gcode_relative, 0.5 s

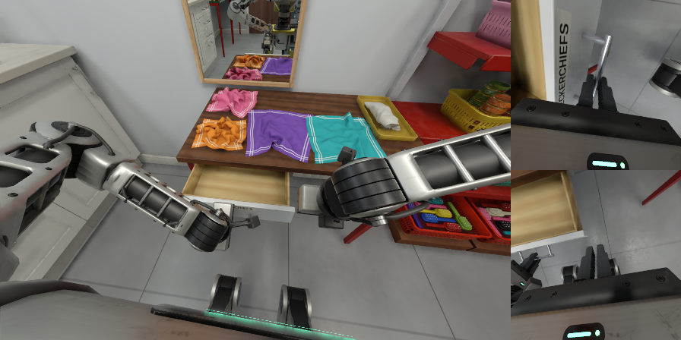R 321 -102 792, 34 1 -94, 2 -100 0, 6. L 318 122 651, 45 2 -89, -89 -2 -46, 10. Base. Head 8 50. Camera 117 11 1159, 63 9 -77, 14 -99 0

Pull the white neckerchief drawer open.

T1 G91 G1 X0.0 Y0.0 Z0.0 A0.0 B0.0 C0.0 S8.0
T2 G91 G1 X-5.0 Y-0.7 Z0.9 A0.0 B1.4 C0.0 S6.5
